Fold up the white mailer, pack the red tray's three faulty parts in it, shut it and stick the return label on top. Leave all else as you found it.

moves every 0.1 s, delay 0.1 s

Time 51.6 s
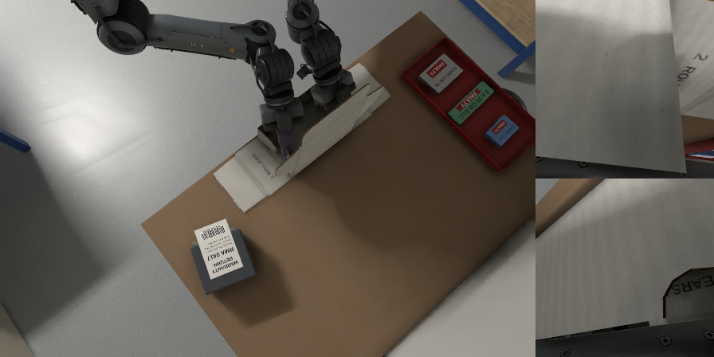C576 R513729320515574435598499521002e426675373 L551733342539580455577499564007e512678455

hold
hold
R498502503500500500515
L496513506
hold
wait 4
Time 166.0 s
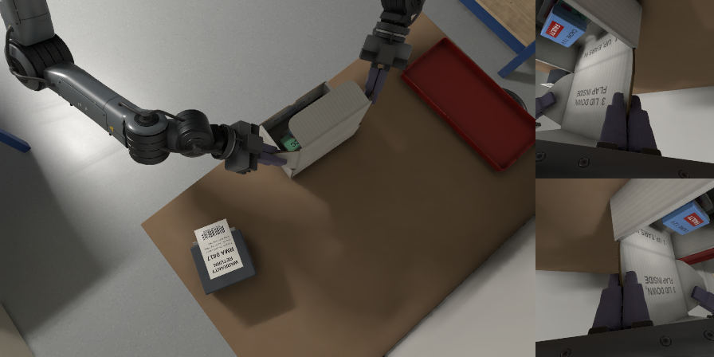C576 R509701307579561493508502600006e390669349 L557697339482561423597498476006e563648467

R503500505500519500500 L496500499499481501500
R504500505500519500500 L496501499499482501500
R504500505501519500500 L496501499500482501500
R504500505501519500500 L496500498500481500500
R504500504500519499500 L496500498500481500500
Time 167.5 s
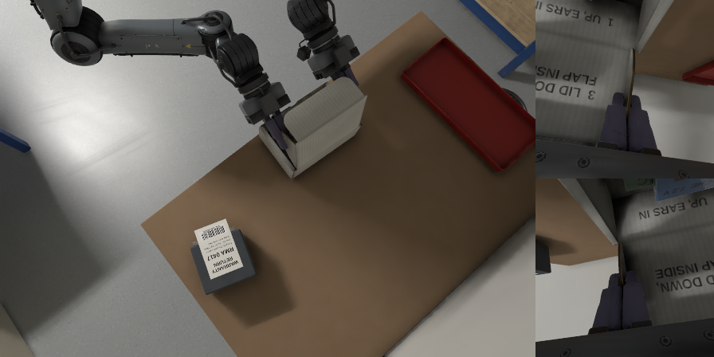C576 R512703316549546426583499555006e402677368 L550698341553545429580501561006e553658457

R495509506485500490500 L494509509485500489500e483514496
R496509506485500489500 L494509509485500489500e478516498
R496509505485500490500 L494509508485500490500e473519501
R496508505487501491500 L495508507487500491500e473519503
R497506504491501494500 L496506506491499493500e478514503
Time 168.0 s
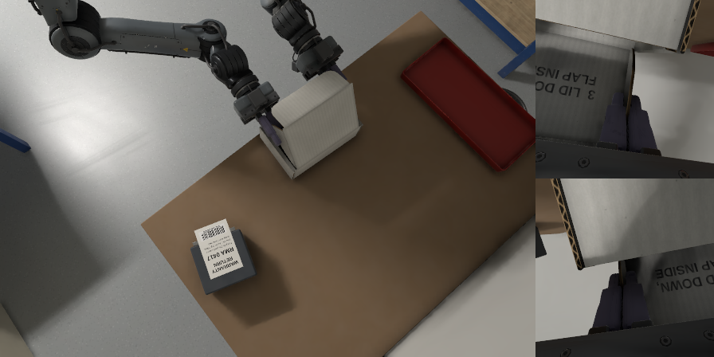C576 R509708319556512418583498556006e400678372 L546703346559512420580502560006e543665456

R499503503495500496500 L498503504495499496500e486508502
L499501501
hold
hold
R500500500 L500500500500500500512
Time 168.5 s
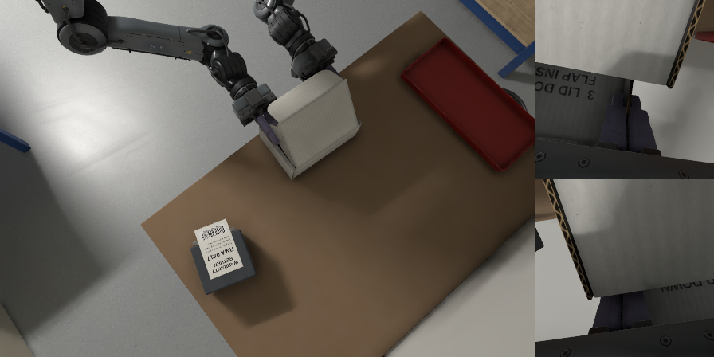C576 R508710321556501417583498556006e403679375 L545705348560501420580502560006e537669457

hold
hold
hold
hold
hold
L498500503
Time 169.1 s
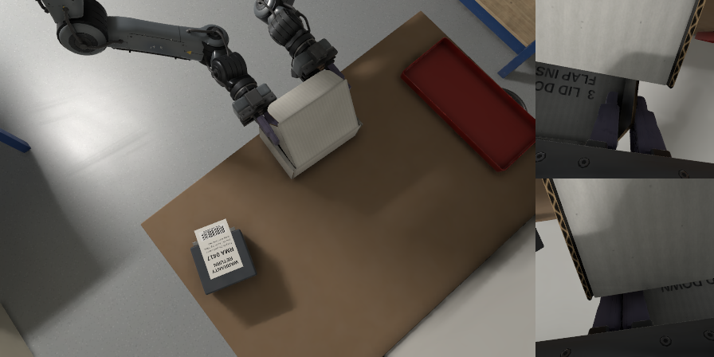C576 R508710321556501417583498556006e403679374 L545705347560501420580502560018e537669457

L492500510e494505511
L487501519500501500500e491508522
L482501528501502500500e492507532
L486499529503505501500e500501538
L498498520506510502500e519489538
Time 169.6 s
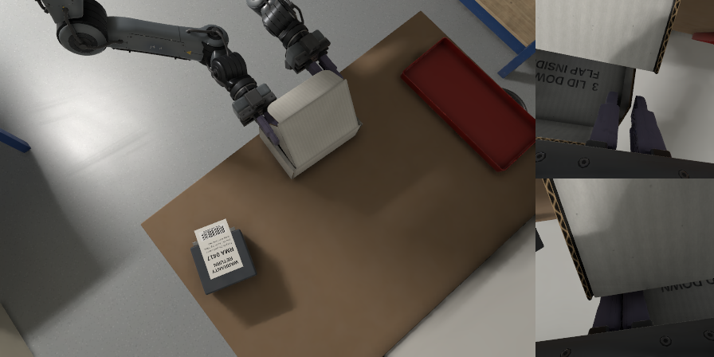C576 R508710321556501417583498556006e403679374 L540705355559501419581502559018e534672465

L510498512508514503500
L516497508509515504500
L515498507510516504500
L513498505510516503500
L513498502510516502500
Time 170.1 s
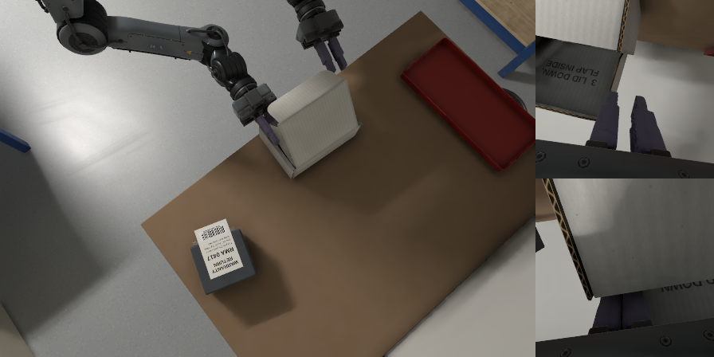C576 R508710321556501417583498556006e403679375 L543704363538517409592500538018e552659483

L511497496509517502500
L509496491508517501500
L508496487508517500500
L507496485508518499500
L508495485509518499500
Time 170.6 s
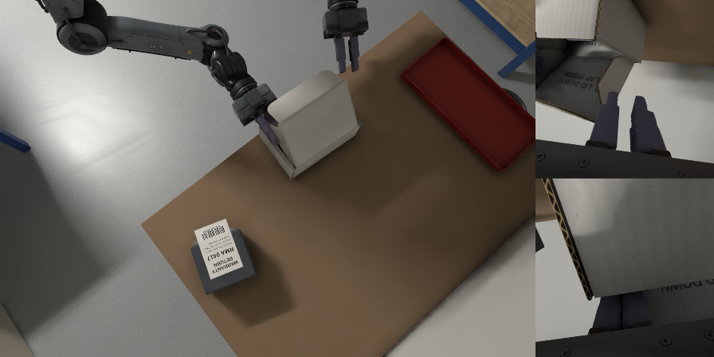C576 R508710321556501417583498556006e403679375 L549702360508533406600498508018e566641487

L507495486509517499500
L508496486508517499500
L507496486508518499500e512482477
L507496487508518499500e511482474
L506496486508517499500
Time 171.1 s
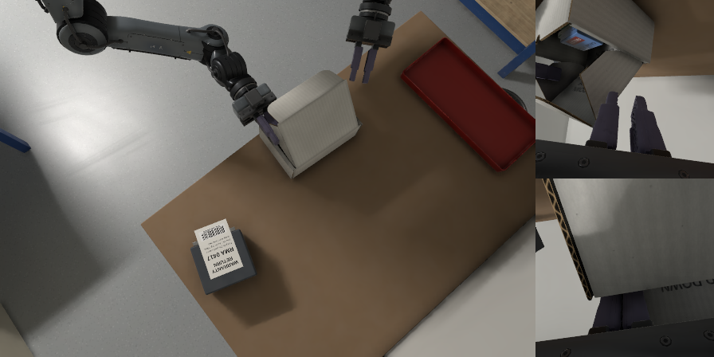C576 R508710321556501417583498556006e403679375 L553699352479547414597497474018e574631478

L504498485509517498500
L500499481509517497500
L496502477508516496500
L491505474508516495500
L488506472508516494500
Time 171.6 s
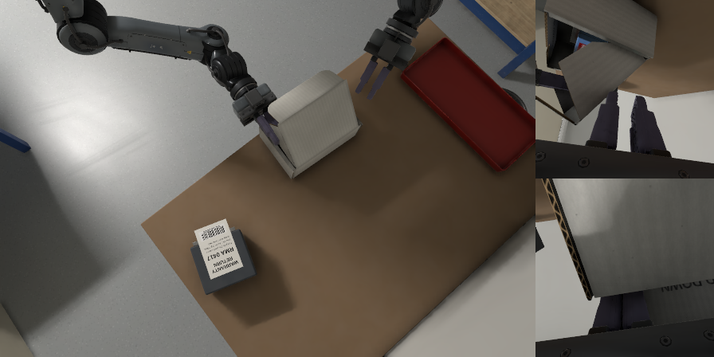C576 R508710321556501417583498556006e403679375 L554699342457561433583499445018e576624458

L487507471508515493500
L487508475507513494500
L489508484506510495500
L491509496504506497500
L493509504
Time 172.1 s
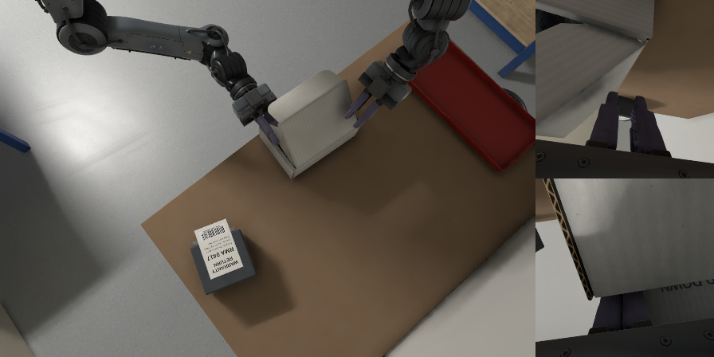C576 R508710321556501417583498556006e403679375 L547703329449573455566500425018e568619429

R500500500 L495508506
L498504504
hold
hold
R500499500499500500512 L498503502
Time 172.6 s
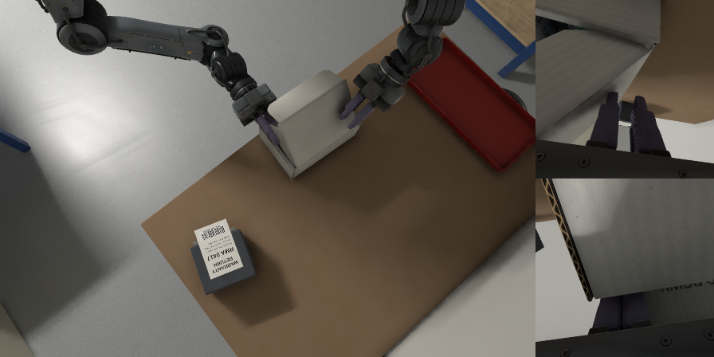C576 R508710321556501417583498556006e403679375 L546705330449574456565500424018e567620429

hold
hold
hold
hold
hold
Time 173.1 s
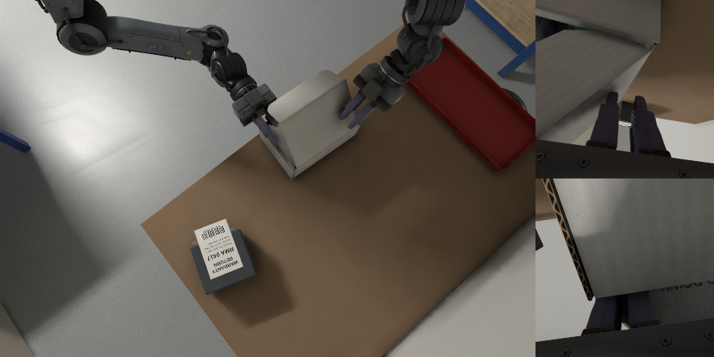C576 R508710320556500417583498556018e403679374 L546705330449574456565500424018e567620429

R499501501
R495501506
R490501514
R482501526
R477500536
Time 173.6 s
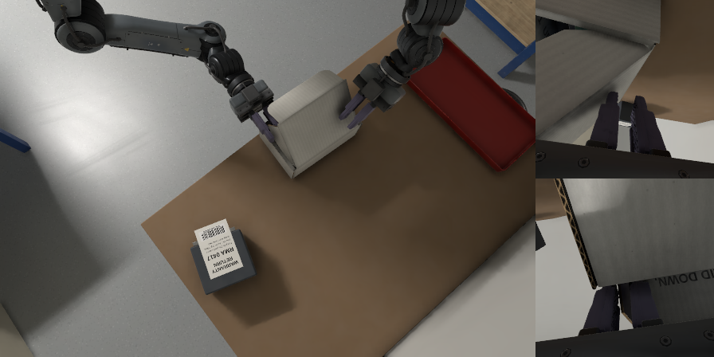C576 R506710324556500417583498556018e401679376 L546705330449574457565500424018e567620429

R481496540501500501500e480502524 L498504503
R491490538502500502500e484501527
R508482532504499504500e495500526 L498504503
R523476524506498506500e508501519 L498504503
R534476516506499505500e522502512 L498505504
